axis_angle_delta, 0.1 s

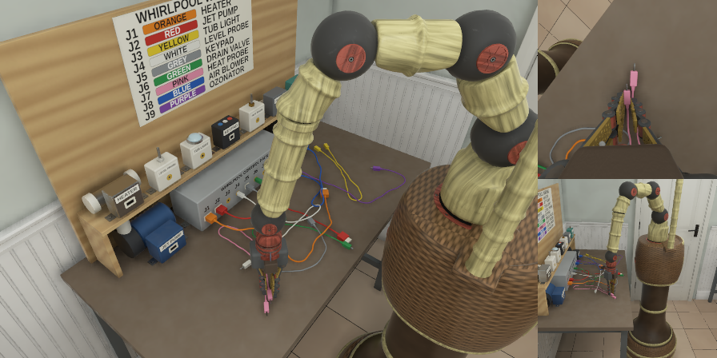R 394 326 864, 0 0 -100, 69 72 0, 12. Base. Camera -1 813 1777, 48 -60 -64, -78 -62 -1

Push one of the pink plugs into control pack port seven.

position: 0.0 -0.1 0.1; gripper: 0.0
base: 0.0 0.0 0.0
